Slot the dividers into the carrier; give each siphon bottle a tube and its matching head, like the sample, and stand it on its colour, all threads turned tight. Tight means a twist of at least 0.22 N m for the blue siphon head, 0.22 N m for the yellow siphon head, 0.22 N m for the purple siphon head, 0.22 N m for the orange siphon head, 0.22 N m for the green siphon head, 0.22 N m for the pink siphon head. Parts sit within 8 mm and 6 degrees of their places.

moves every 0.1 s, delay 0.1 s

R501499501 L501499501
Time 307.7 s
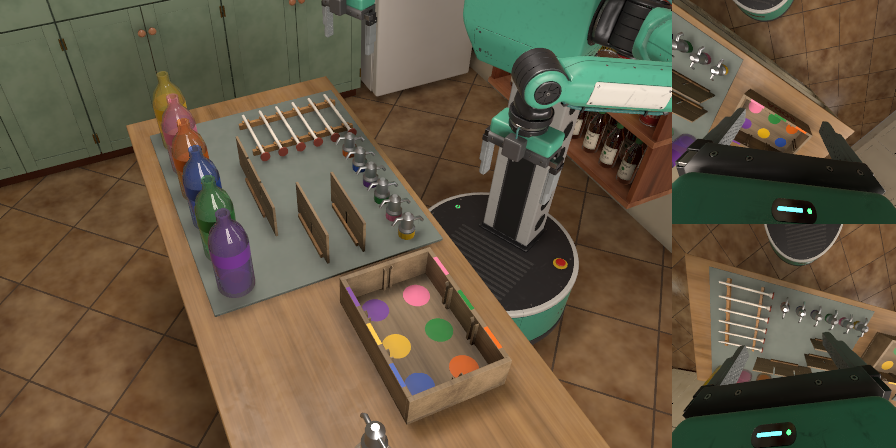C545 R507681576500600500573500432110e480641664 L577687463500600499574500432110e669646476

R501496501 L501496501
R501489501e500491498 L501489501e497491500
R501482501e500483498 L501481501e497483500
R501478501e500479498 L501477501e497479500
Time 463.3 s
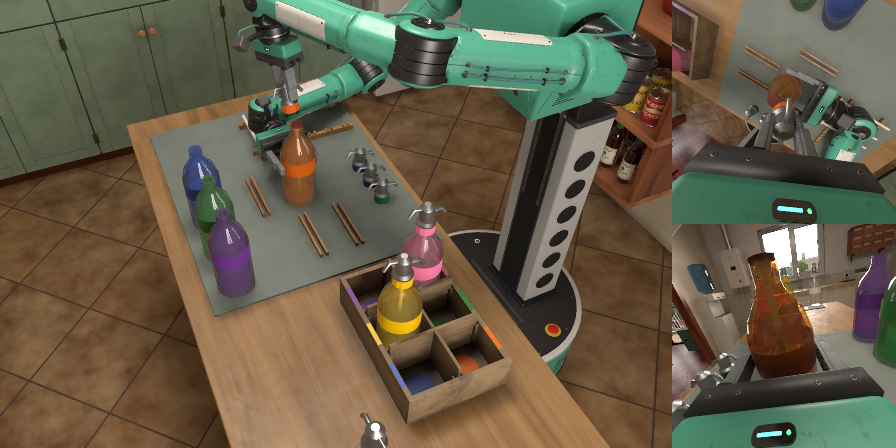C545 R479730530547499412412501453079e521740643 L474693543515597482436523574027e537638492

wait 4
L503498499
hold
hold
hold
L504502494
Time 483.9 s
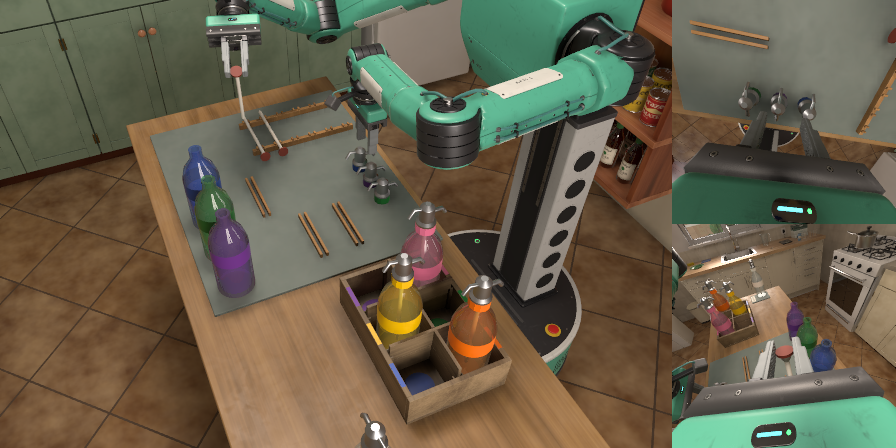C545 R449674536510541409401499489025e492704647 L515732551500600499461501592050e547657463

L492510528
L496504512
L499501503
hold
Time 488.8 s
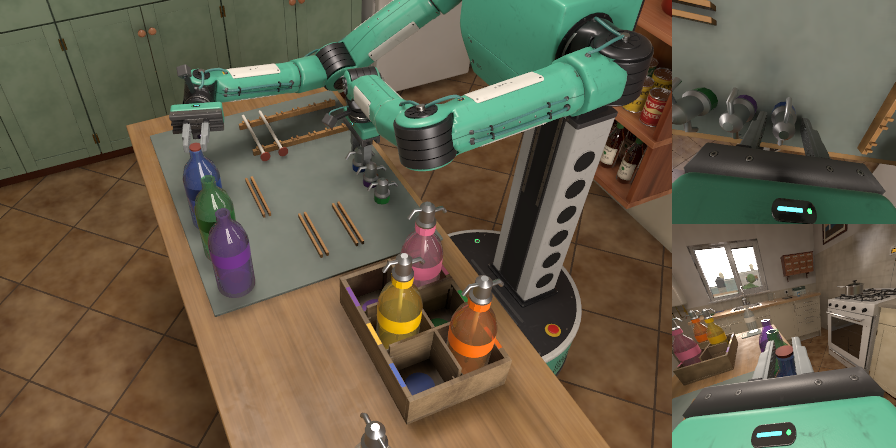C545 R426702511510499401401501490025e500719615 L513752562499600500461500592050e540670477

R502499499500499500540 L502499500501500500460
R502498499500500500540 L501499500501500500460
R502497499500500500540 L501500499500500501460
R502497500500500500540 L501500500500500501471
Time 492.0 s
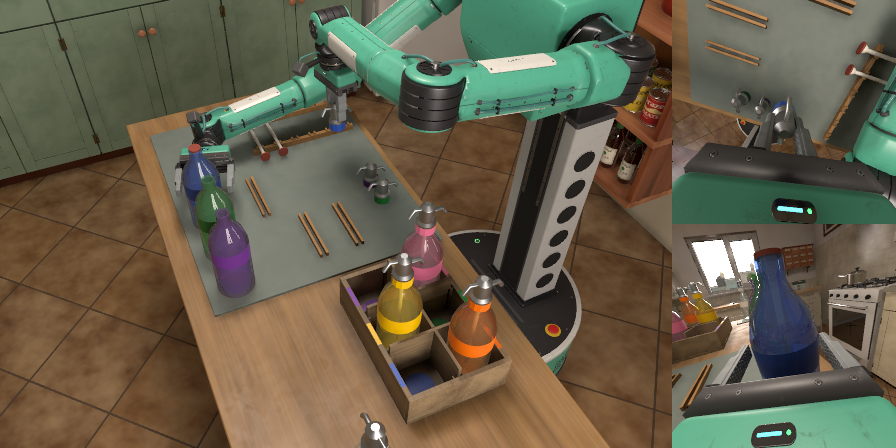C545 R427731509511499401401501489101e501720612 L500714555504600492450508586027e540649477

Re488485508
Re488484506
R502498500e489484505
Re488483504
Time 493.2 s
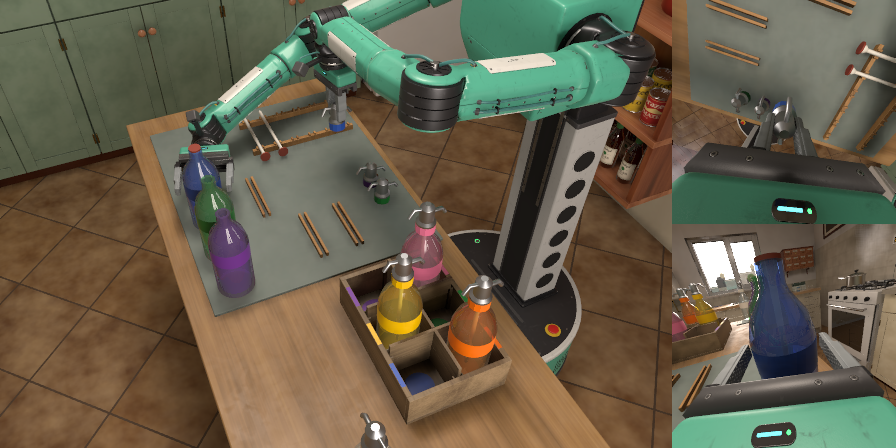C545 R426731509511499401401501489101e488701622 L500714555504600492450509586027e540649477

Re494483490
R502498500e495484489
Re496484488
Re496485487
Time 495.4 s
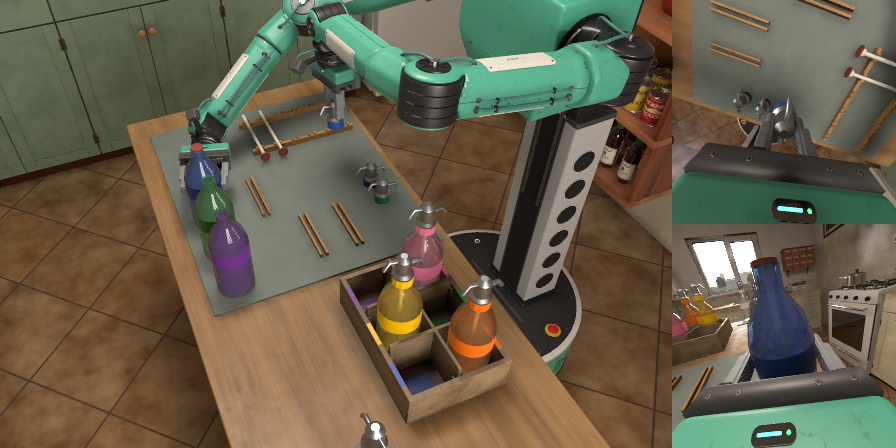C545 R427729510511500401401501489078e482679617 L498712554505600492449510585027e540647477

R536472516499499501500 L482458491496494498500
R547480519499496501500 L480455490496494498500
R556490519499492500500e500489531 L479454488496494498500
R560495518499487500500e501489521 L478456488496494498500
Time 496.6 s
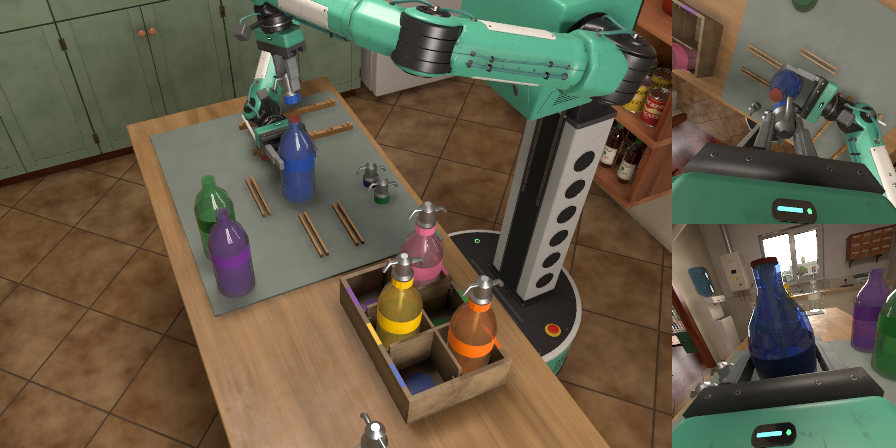C545 R479728529547498412412501453078e482672647 L475689543514597482436523573027e538633492

R502502500 L501505500
hold
R502498500
hold
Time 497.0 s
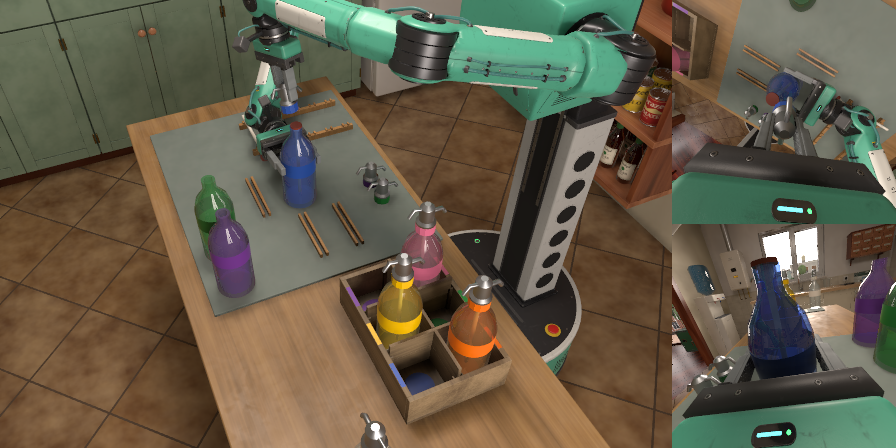C545 R480731529547499412412500453078e482674646 L474693543514597482436523573027e538636492

hold
hold
L503498500
hold
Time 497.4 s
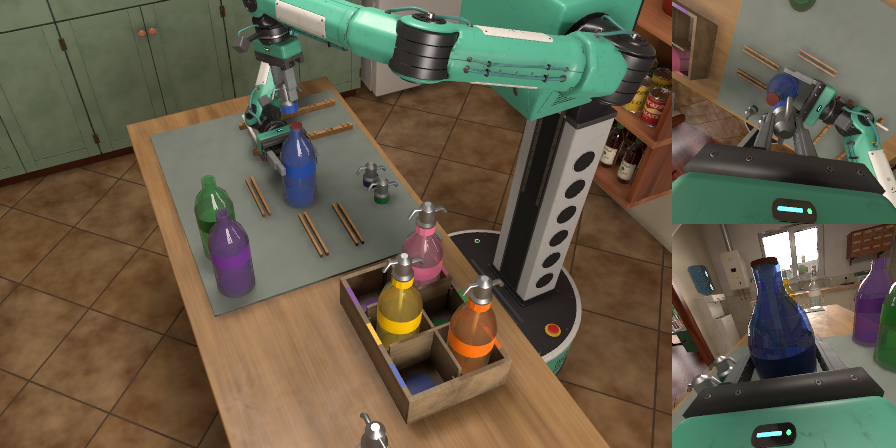C545 R480731529547499412412501453078e482674646 L474693543514597482436523573027e538636492

hold
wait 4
L505501494
L507504488
L508508484
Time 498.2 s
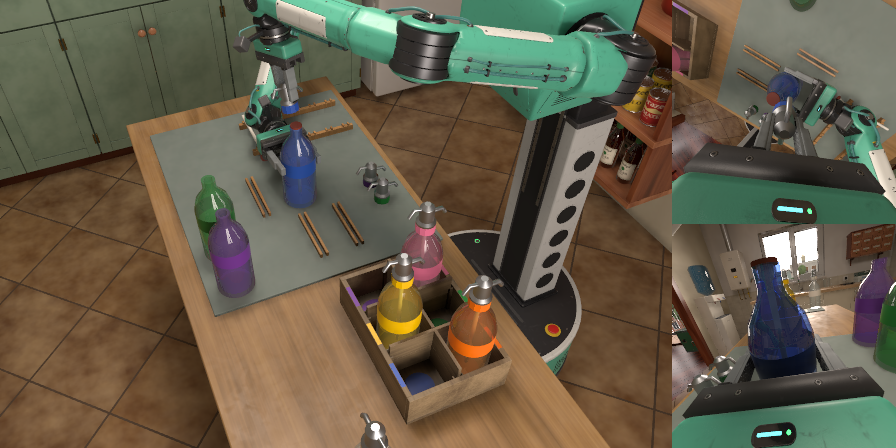C545 R480731529547499412412501453078e482674646 L474694542514597482436523573027e538635491

L508511485
L506510491
L504507496
L504503498499500500500
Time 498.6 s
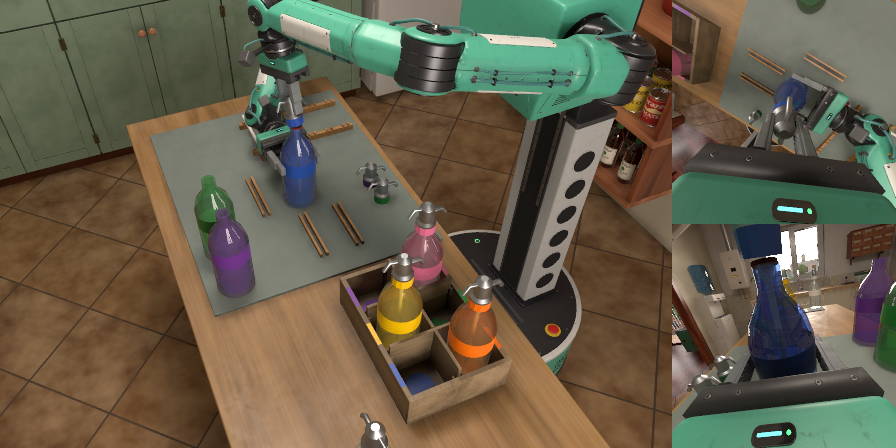C545 R480731529547499412412501453078e482674646 L476698537514597483436522573027e539637485

L505501496
L505501496501500501500
L504502497503500502500
L504502497506500504500
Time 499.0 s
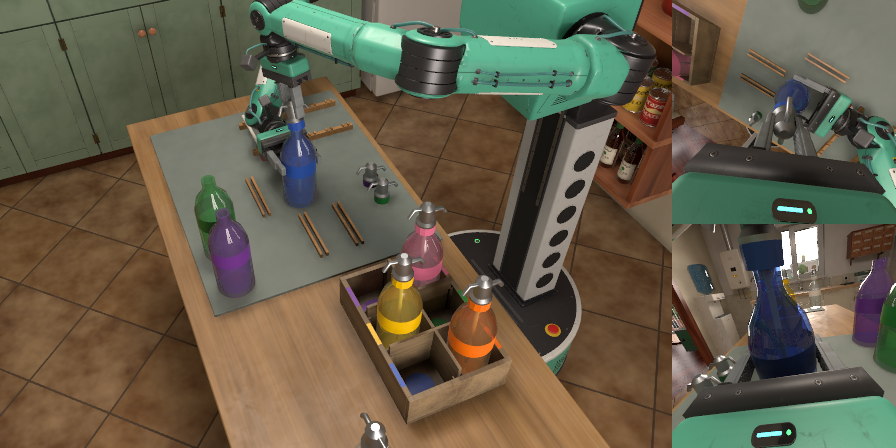C545 R480731529547499412412500453078e482673646 L477700536513598483436522574027e540637483

L504502497509501507500
L504503497510506508500
L504503498510513507500
L504502498507529504500
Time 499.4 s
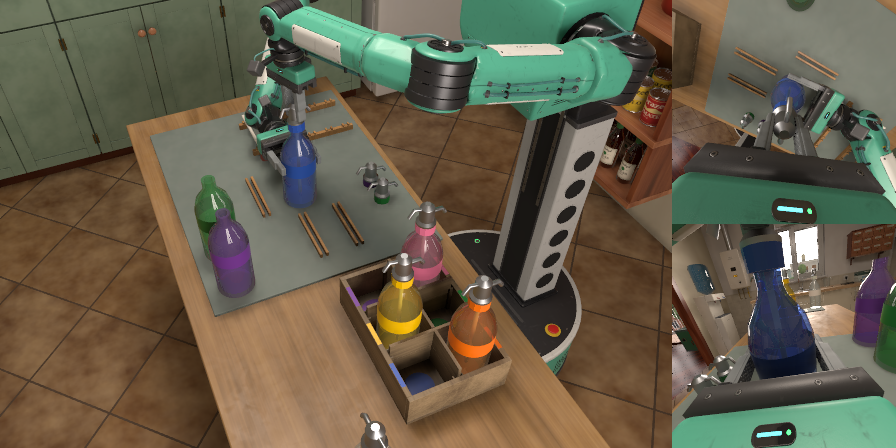C545 R480731529547499412412501453078e482674646 L478700535503600494437507578027e544638474

L503502498502545501500
L502502500500553500500
L502501500500552500500
L502499500501539500500
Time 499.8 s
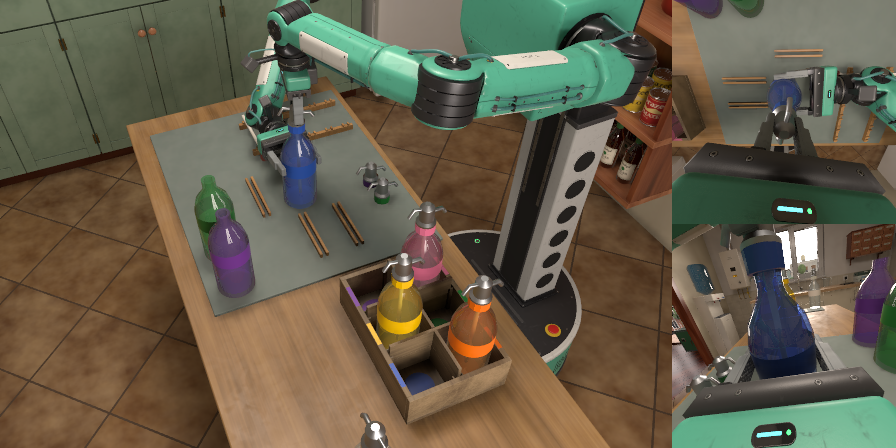C545 R480731528547499412412500453078e482674646 L478700534499600499479501598027e545642469

L502496500501523500500
L502496500501510500500
hold
L503496500501501500500
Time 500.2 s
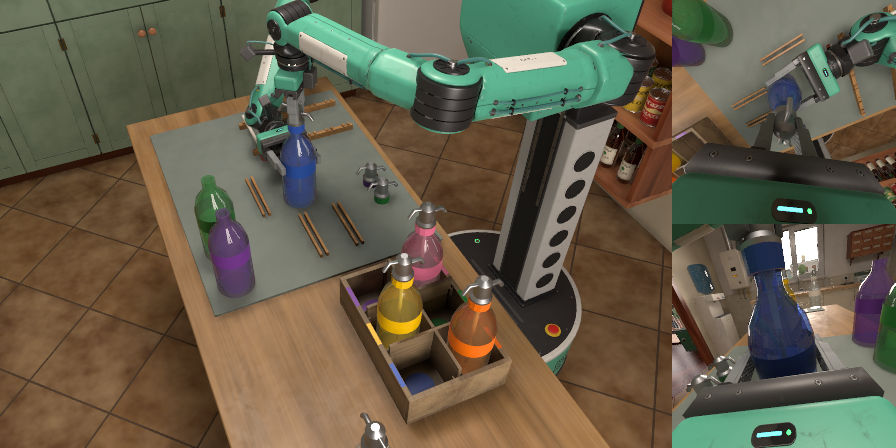C545 R480731529547499412412500453078e482673646 L478700534499600499527501596027e545643469

hold
L502497500501500500540
L502497500501500500540
L502499499501500500540
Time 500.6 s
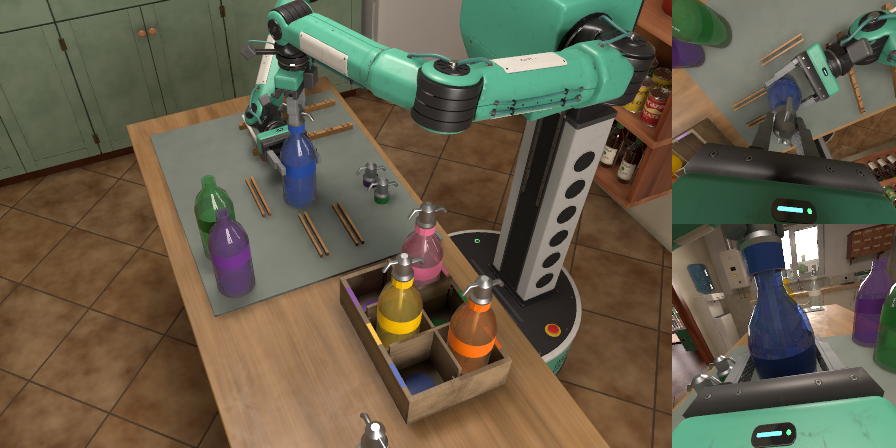C545 R480731529547499412412500453078e482673646 L478700534498600499528501596041e545643468

L502501499500500500531
hold
L502501500
L504501496500499500500
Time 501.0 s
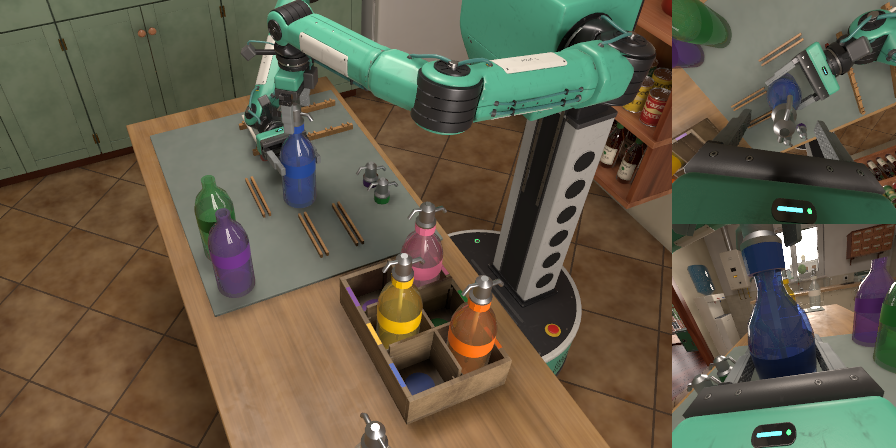C545 R480731529547499412412501453078e482674646 L478700534499600500528501596094e545643468

L514500479500494500500
L524498460501488500500
L518498452501485500500
L503499455500484500500
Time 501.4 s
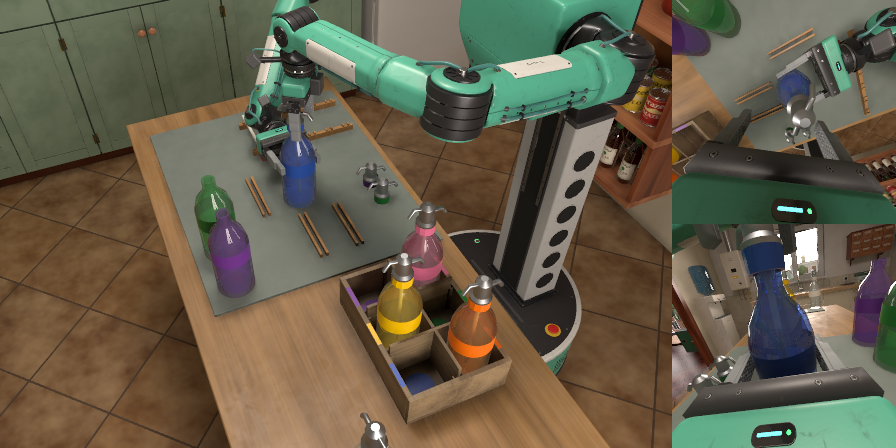C545 R480731529547499412412501453078e482674646 L483701526499600500520500598094e550643460

L484500470500484500500
L472500487500485500500
R501498502499499500500 L470500508499485500500
L477499525499485500500
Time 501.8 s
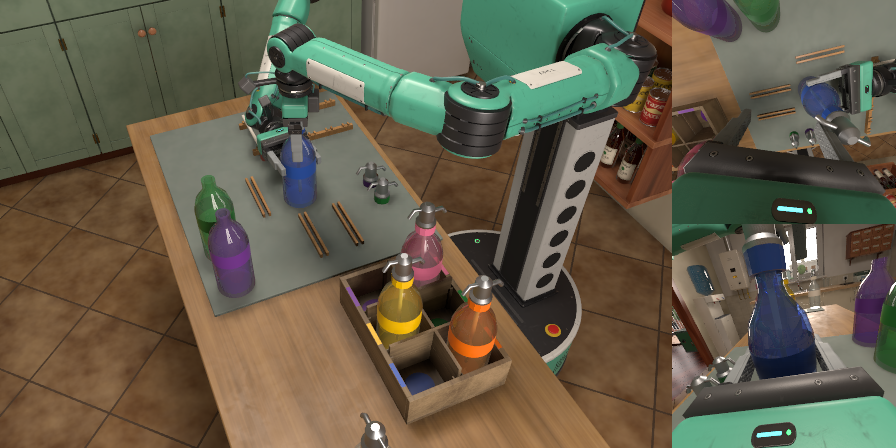C545 R480731528547499412412501453078e482674646 L480701513499600501499499600094e553644456

L495499538500485500500
R502498500 L514499541500485501500e491495517
L533499531500484501500e501492501
L545499516500484500500e510491487
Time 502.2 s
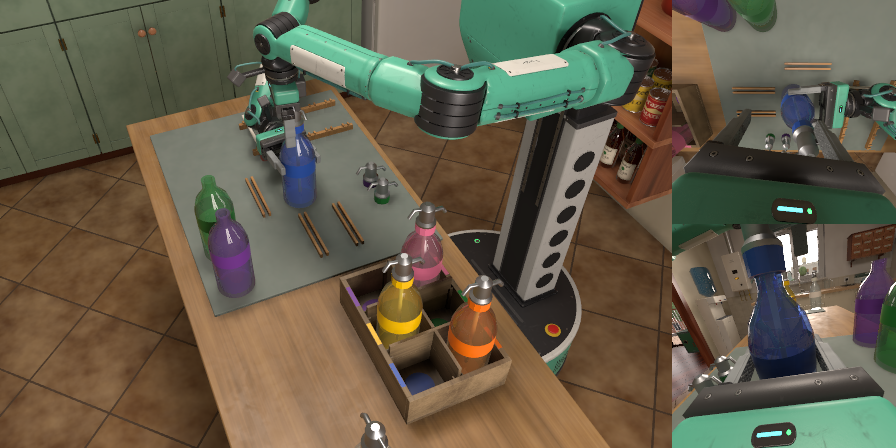C545 R480731529547498412412501453078e482674646 L474701526499600500475500597094e547643466

L547500495501485500500e518495474
L539499478501485500500
L522499466501485500500
L503500464500485499500
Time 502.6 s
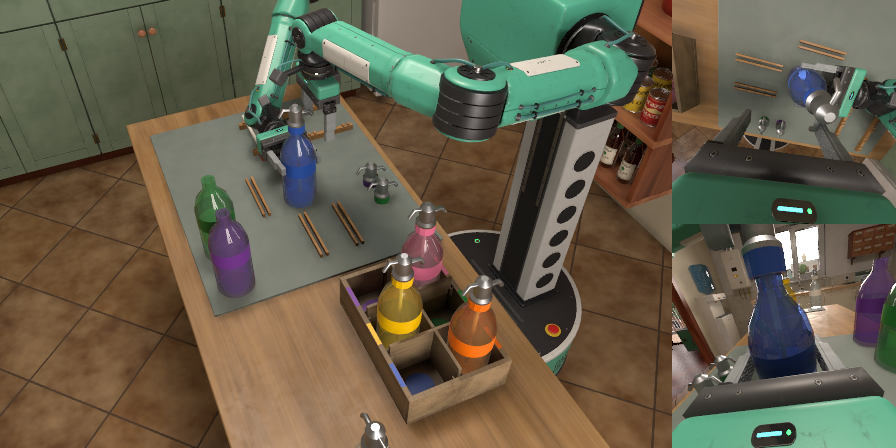C545 R480731529547499412412501453078e482674646 L491701526498600500453499588094e554639456

L483500474500485499500
L470500490500485499500
L469500512500485500500
L475499529500484501500
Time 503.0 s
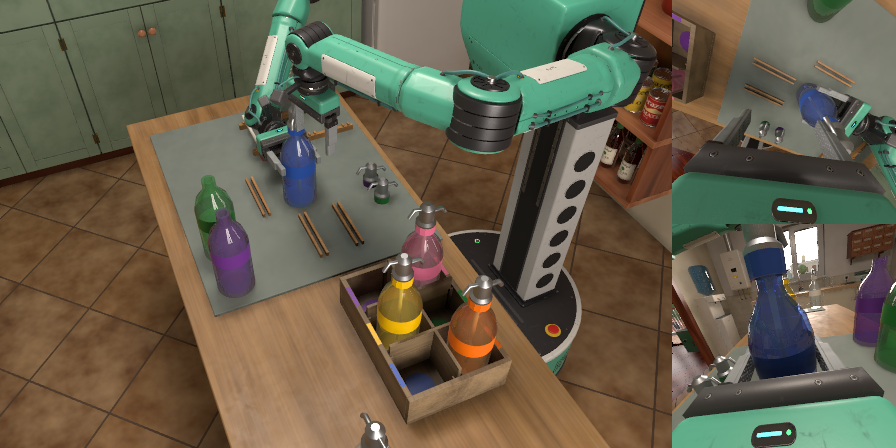C545 R480731528547499412412501453077e482674646 L486701516499600500435499576094e556640453

L493499542500485501500
L511499545500485501500
L530499536500485500500
L542499521500485500500
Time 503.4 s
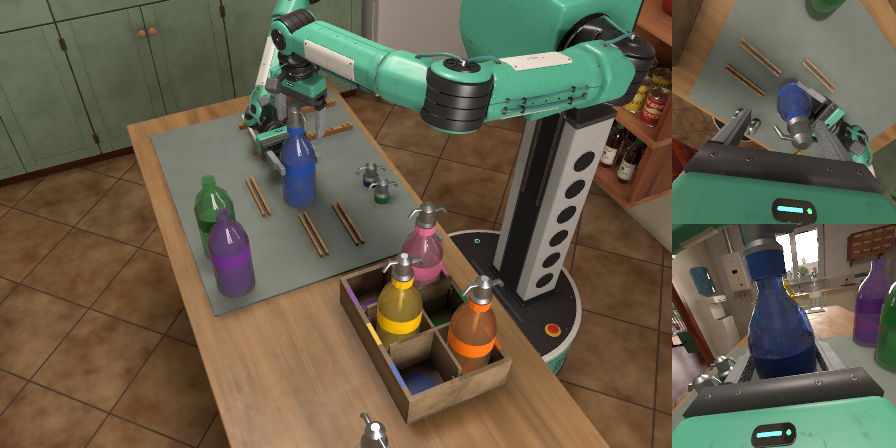C545 R480731529547498412412501453077e482674646 L481702531499600500419499559094e548639465

L543499498500485500500
L536499481501485500500
L519500469501484500500
L499500467500485499500
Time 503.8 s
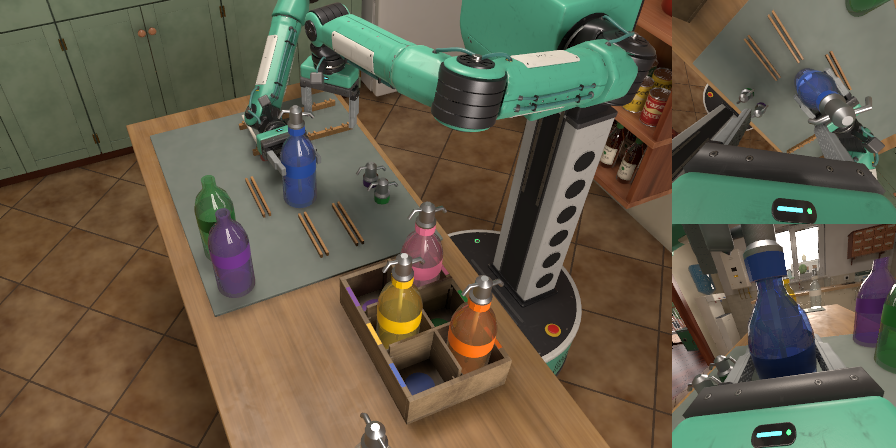C545 R480731529547499412412501453077e482674646 L497702533498600500408499539094e553636458

L479500477500485499500e500502499
L466500492500485500500e488501515
L464500513500484500500
L471499531500484500500
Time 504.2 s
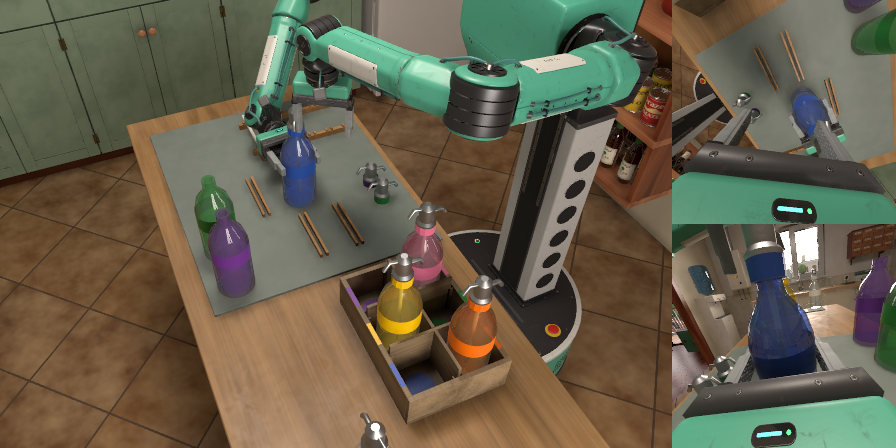C545 R480731528547499412412501453077e482674646 L493702524499600500402499520094e555636456

L488499544499485501500
L507499546499485501500
L526499537500485501500
L533499522501486501500
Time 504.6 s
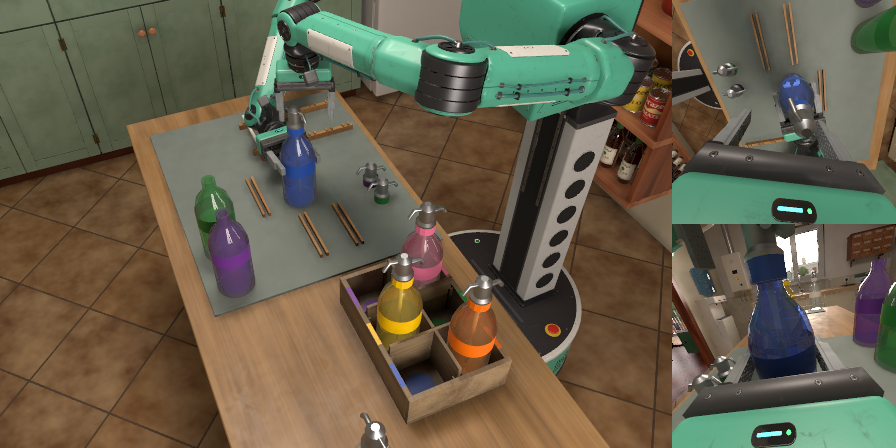C545 R480731529547498412412501453077e482674646 L484702540499600499400499494094e546635470

L511499498501491500500
L483499481
L466500473
L467501472
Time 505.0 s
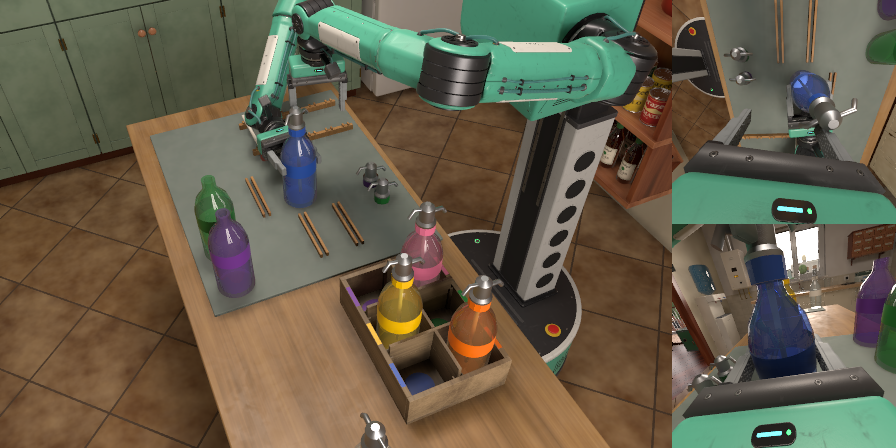C545 R480731528547499412412501453077e482674645 L488702542499600500402499481094e547634470

L481500483
L494499494
L501498499
hold
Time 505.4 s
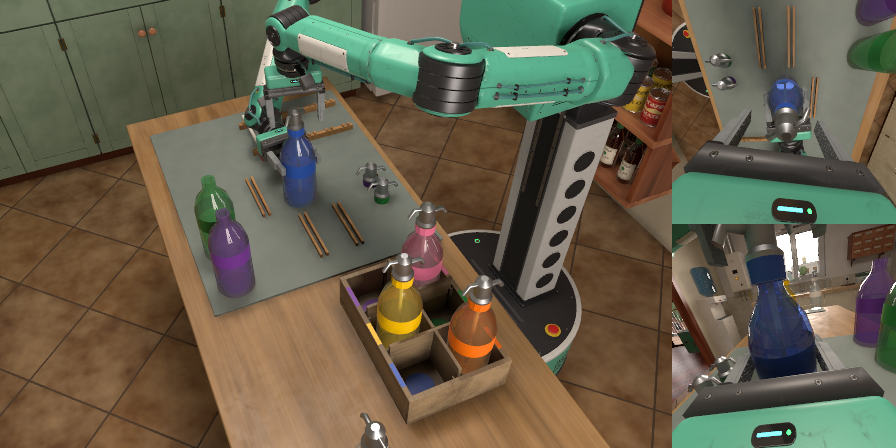C545 R480731529548498412412501452077e482674646 L478703534500600500402500481094e546637470

L502499499500501501460
L501499499500505501460
L499499499500509500460
L499499499500509500460
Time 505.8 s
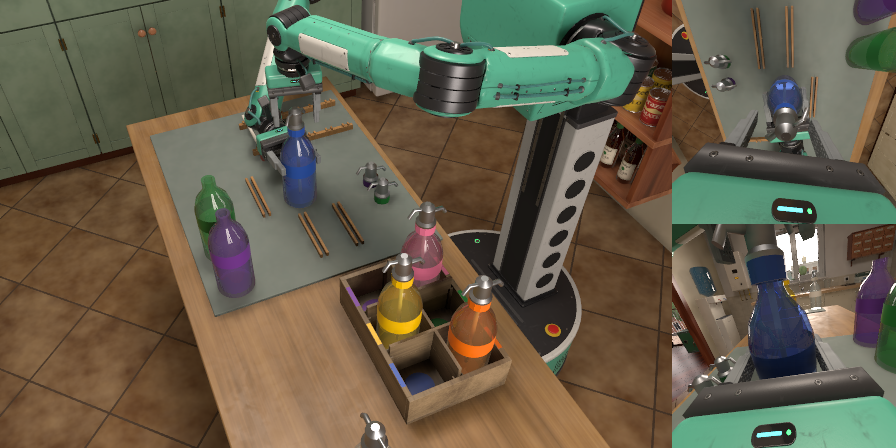C545 R480731529547498412412501453077e482674646 L478703534499600500401499484064e546637470

L500499499500507500460
L500498498500503501472
L501499498500504500500
L501499499499518500500
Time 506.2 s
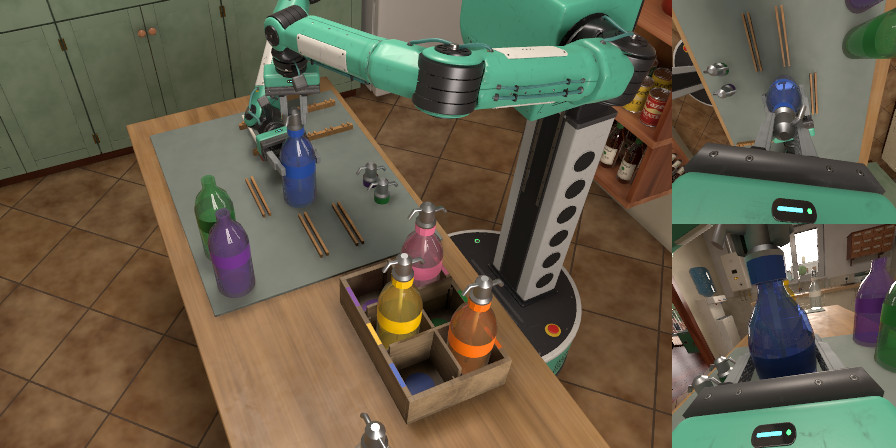C545 R480731529547498412412501453077e482674646 L477703534499600500400499494027e546637470

L501499499499534501500
L502499499499542501500
L502499499500544500500
L501499499499544500500
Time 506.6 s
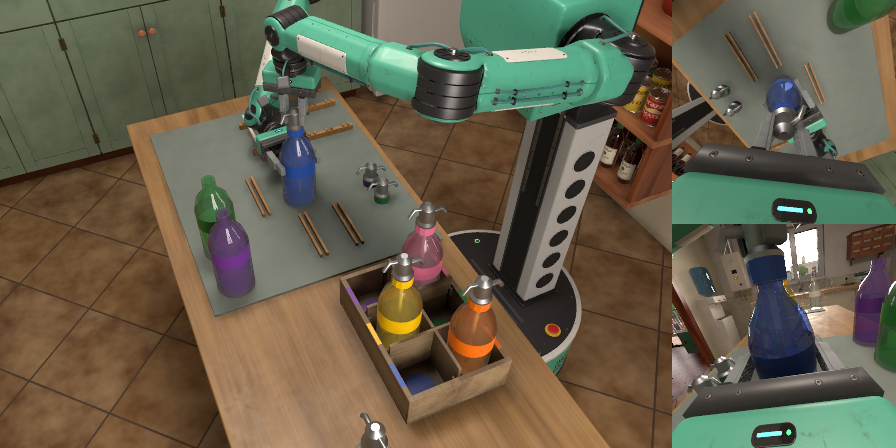C545 R479731529547498412412501453077e482674646 L477703534499600500406499535027e545639470

L501499499499543500500
L502499500500534501500
L503499500500523500500
L503500500500518500500
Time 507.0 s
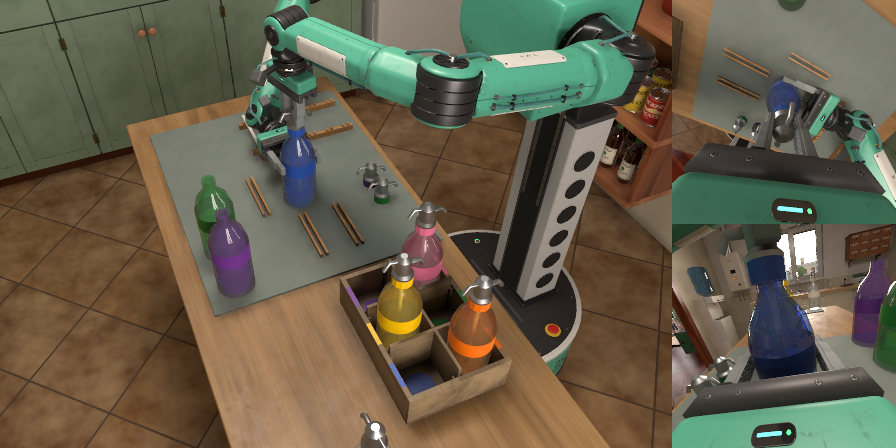C545 R480731529546498411411501454077e482674646 L477703534499600500439499579027e545641469

L502500500500516499500
L502500499500516499500
L502500499499515500500
L502500499499510500500
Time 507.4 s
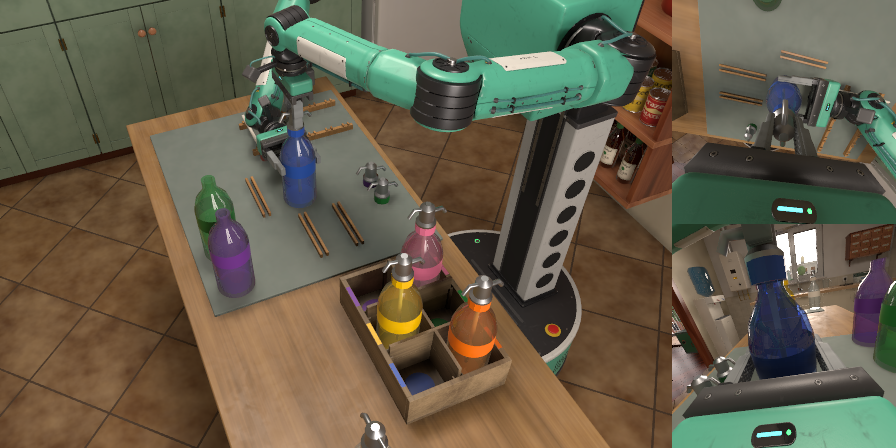C545 R480731529546498411411501454077e482674646 L477703534499600500459499591027e545643469

hold
hold
R502499500500498501519 L502499499
hold
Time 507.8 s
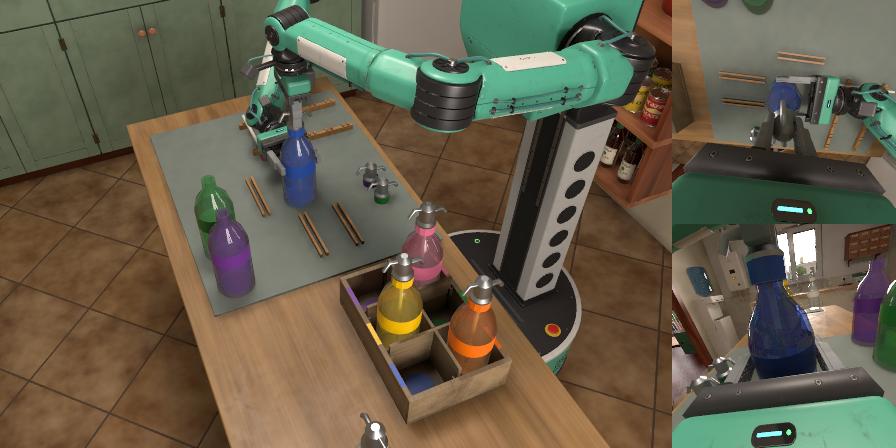C545 R480731529546498411411501454077e482674646 L477703534498600500466499594027e545643469

R501499501 L503498499
L503496499
R500499503 L502490498
R499498506 L502481496
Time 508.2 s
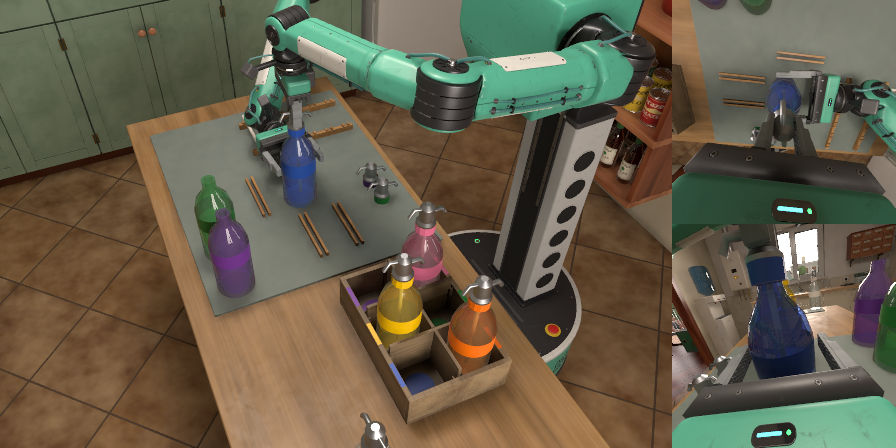C545 R479731529547498412412500453096e482674646 L477703534498600500468499595027e545643469

R496497512 L503467492
R494496517502500501500 L506456485
R492497521506500503500e503493517 L509456468
R492498522510500505500 L513465452501501501500
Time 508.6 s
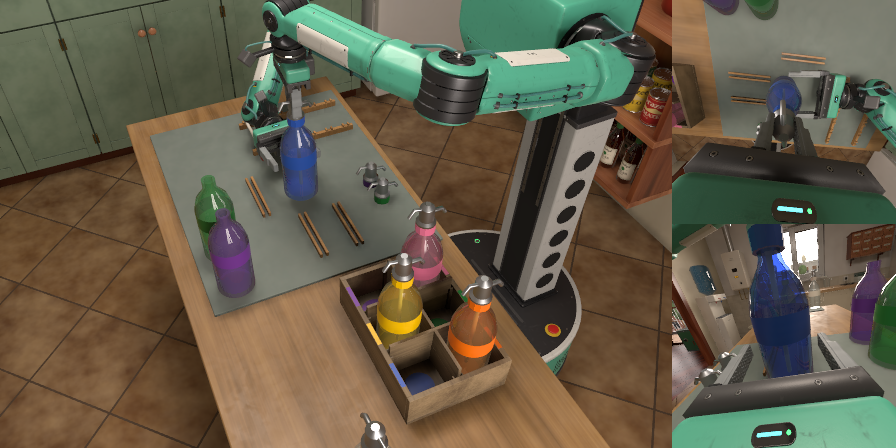C545 R477730534547500412412501453096e483673649 L477691530500600499468500595027e547637467

R494501518513501506500 L515473441e527492464
R497503512515501507500e502481510 L515477438500501500500e529492466
R498505511516500508500e502484509 L515480437e529495468
R499505512517500508500e501482506 L516483439500501501500e530499469
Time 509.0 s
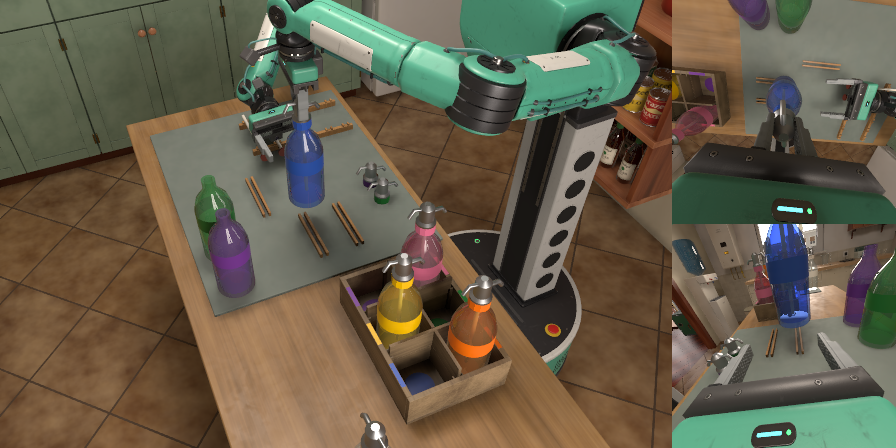C545 R474730541546516413411501454096e484665657 L482681511499600500469499595027e559633453

R499505511517501508500e501479503 L516486439500501501500e530502471
R499505511517501508500e500478500 L516490436500501500500e530504473
R499504511516500508500e500477497 L516494436500501500500e528505476
R499504511517500508500e500476494 L516497436e529507477
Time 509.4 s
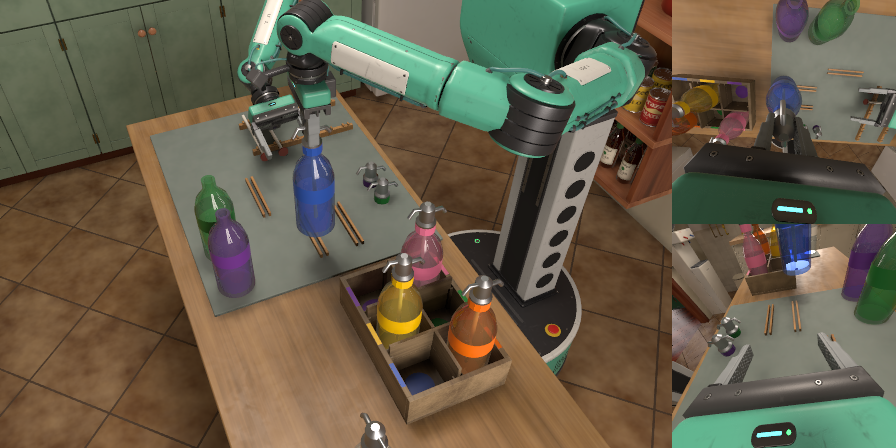C545 R472733547541544420411502455096e485656660 L488675481499600500470500596027e572633439

R498505512517501508500e500475491 L516497436500501500500e525507481
R498504512517501508500e500474488 L516497437e524507484
R498504513516500508500e500474486 L516497438500501501500e522506486
R498504513516500508500e500474483 L516496438500501501500e520506488
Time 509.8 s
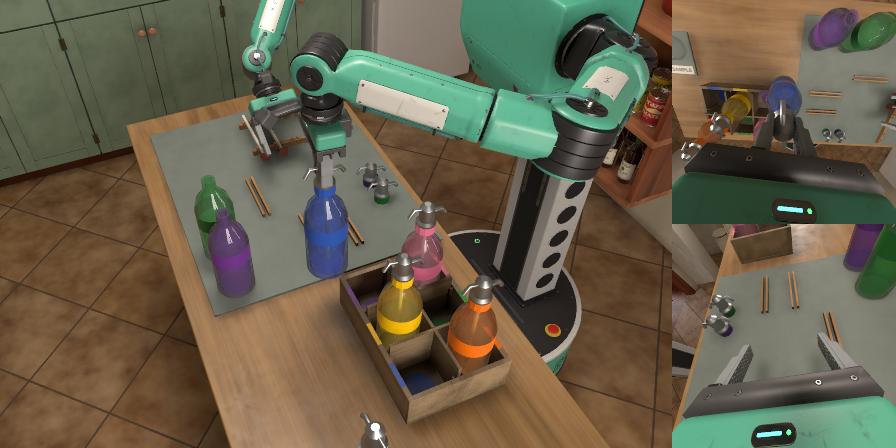C545 R471736551534567433410503457096e485645658 L494675453499600500472500596027e585635430

R498503513517501508500e500474480 L516496437500501500500e516505491
R498503513517501508500e501474477 L517497438500501500500e513505493
R498503514517501508500e502474475 L518497439e512504494
R498503515517501508500e502480478 L521496440500501501500e512504494
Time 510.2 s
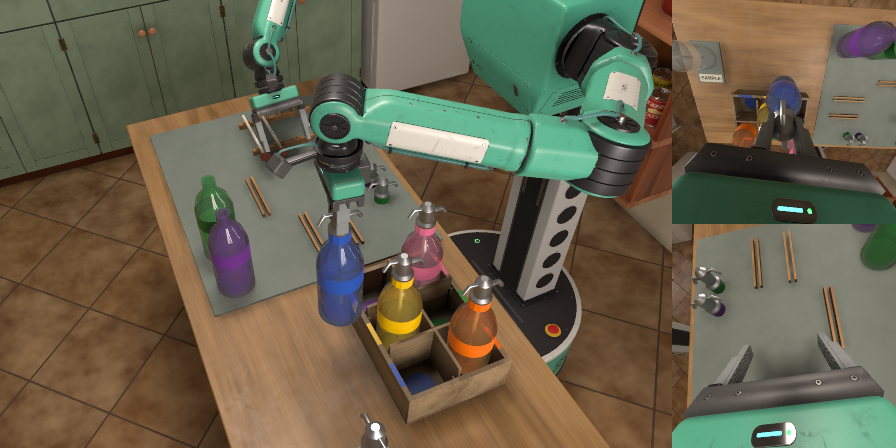C545 R470737556525582449409502458096e486633651 L500675429499600500473500596027e594638425

R497502515516501508500e501488482 L528496446e516504493
R497502515516501507500e500493484 L535497456500501500500e522504492
R497501515517501508500e499495483 L543497476
R497501515517500508500e499495482 L547497496500501500500
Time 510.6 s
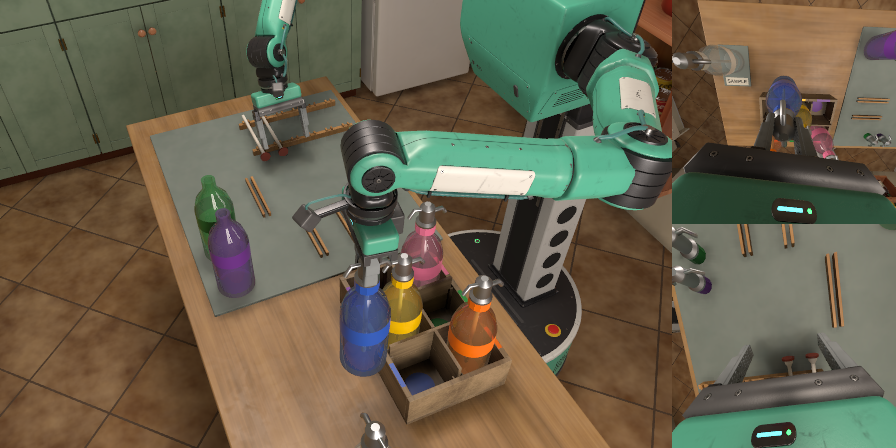C545 R468739563514595473408502460096e487626644 L512675402498600500475499597027e603640421

R497501514515500507500e499496482 L546497511500501500500
R498501512512501506500e499498484 L541497517500501500500
R498501510509501505500e499500489 L529497517
R499500507505500503500e498504494 L518497512
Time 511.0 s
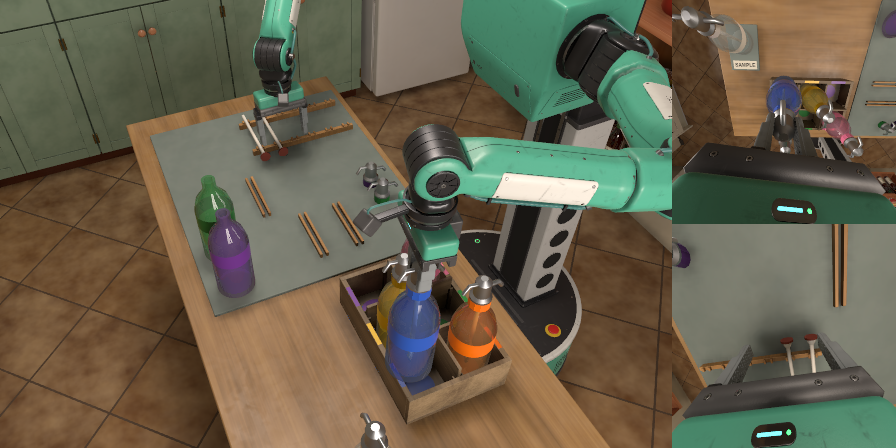C545 R467739568503600494408501461096e488623638 L531676403498600499476500597027e622642417

R499500504502500501500 L508496508
L503496505
hold
L502496502
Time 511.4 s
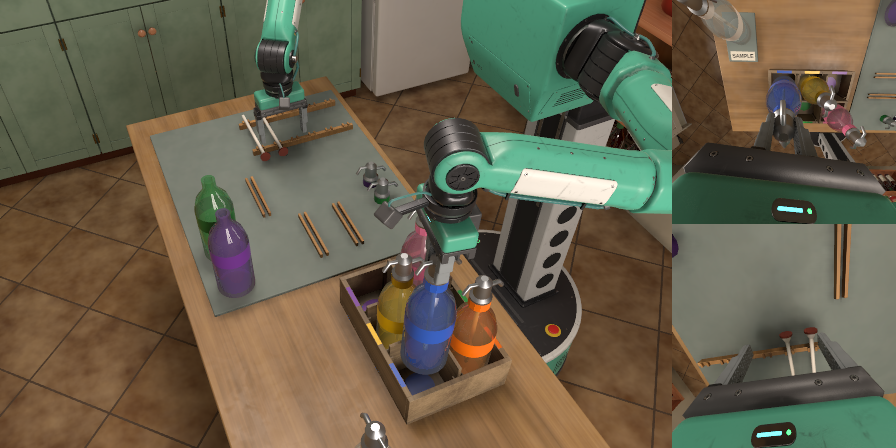C545 R466740569501600499408500462096e487623637 L536676405498600500476500597027e627643416

hold
L501496502
hold
hold
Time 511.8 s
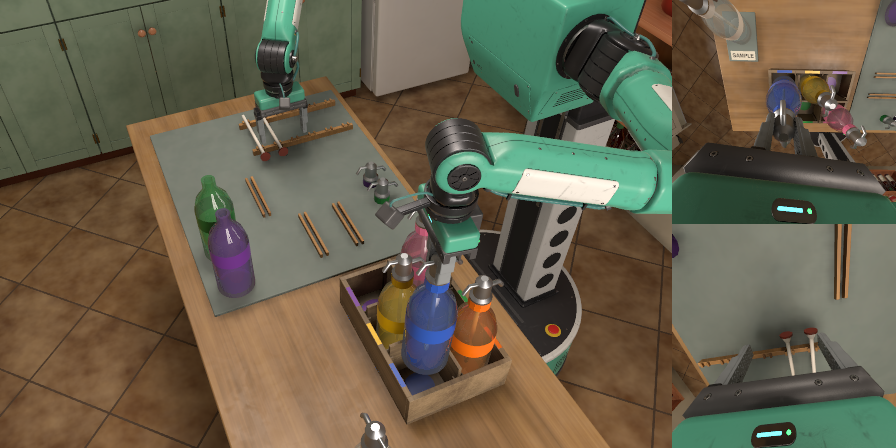C545 R466740569501600499408500461096e487623637 L536676405498600500476500597027e628644416

L500496503
R500500503 L499496504
L500496505
hold
hold
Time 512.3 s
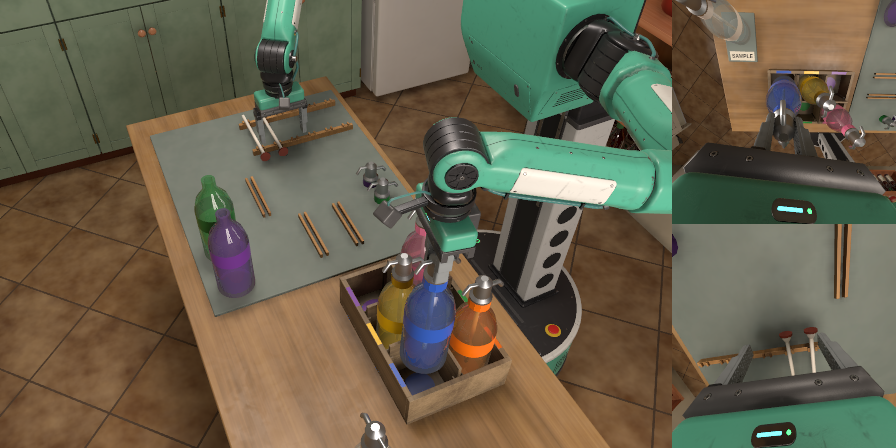C545 R466740569501600499408500461096e487623637 L535676406498600500476500597027e627643416

hold
R501503502500500500460e497507499 L501498502500502500500
R501507502500500500460e495513501 L501502503500503500500
R500514503500500501460e493520503 L501511503499502499500
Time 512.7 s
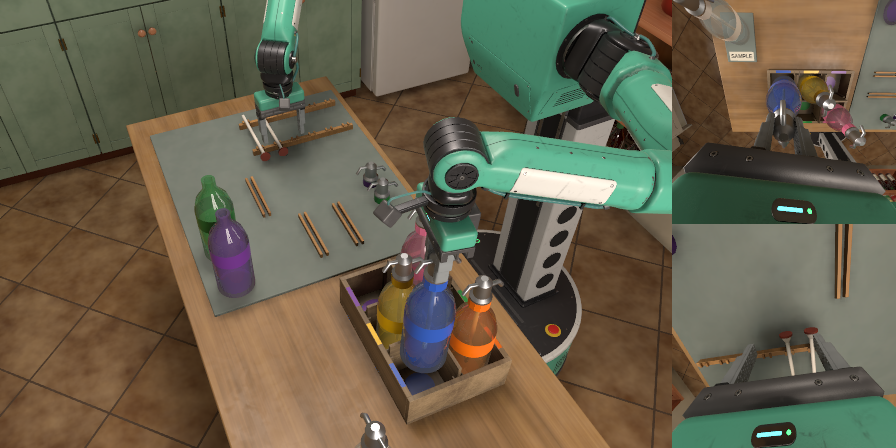C545 R466741570501600499408501461073e487624637 L536677406498600500478500597027e627644416

R499518503500500501475e492525502 L501521503499502499500
R500521503e492528504 L501534502
R500520502500501501500e493527506 L502542502
R500519502e494527506 L502539502
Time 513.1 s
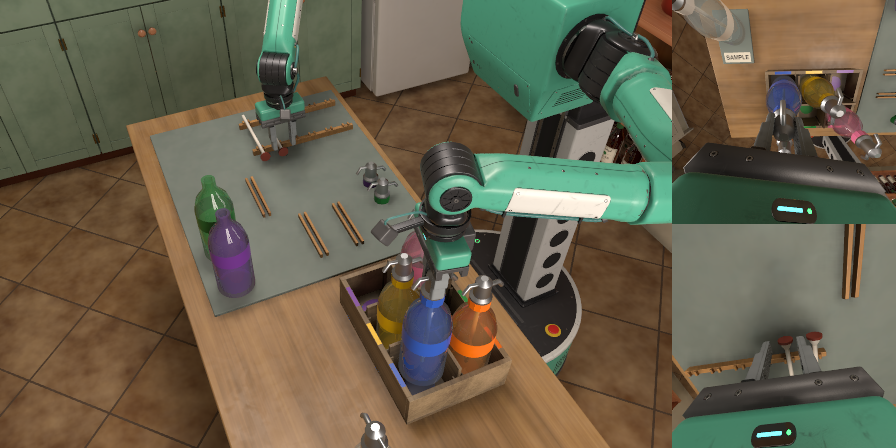C545 R466749570500600500408500461037e484633640 L535689407498600499480500598027e629647416

R500517502e494528503 L502529502
R501513502e496522504 L501517502
R501509502e497517501 L501507502
Re498510499 L501500502
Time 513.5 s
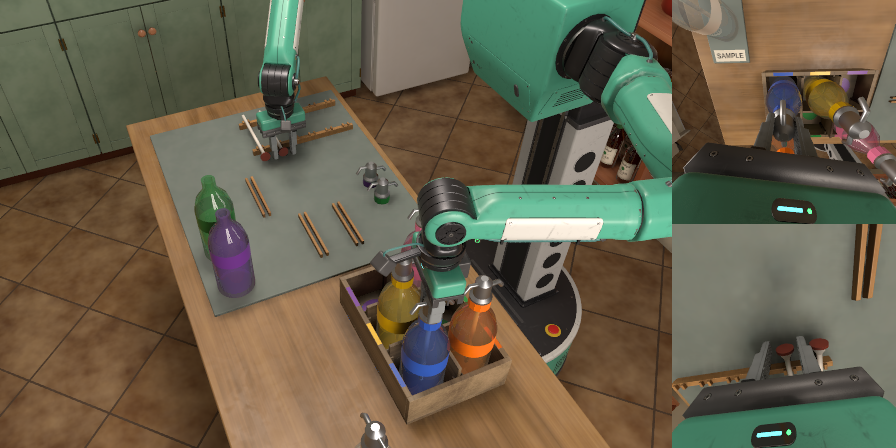C545 R466756570500600500407500462037e482643642 L536702406499600499480500598027e630651415

hold
hold
hold
R500499502500500500463 L501500502500500500523
L501499502
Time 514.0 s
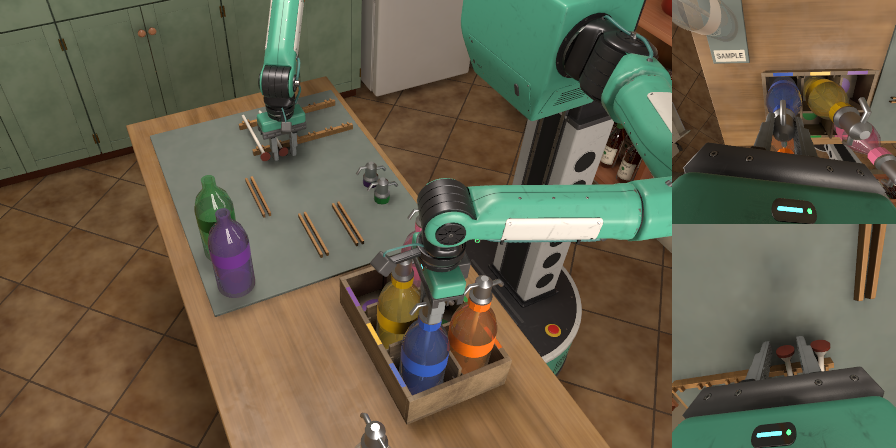C545 R466757570500600500407499462037e482645643 L536702406498600499480500598027e630651415

R501499501 L501498502
L501496501
L501490501
R501498501 L500482503
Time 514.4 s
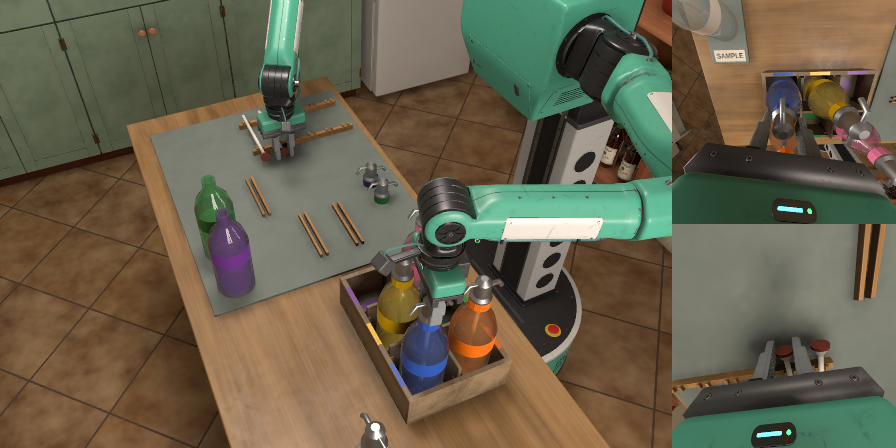C545 R466757570500600500407500462025e482645643 L536702407498600499480501598046e630651415

R500492502e500505505 L499471510500499500500
R500483501e501508513 L499464520
R500470500499500500500e503507521 L498474540500498500500
R501459497497500499500e505497521 L496488557500498500500
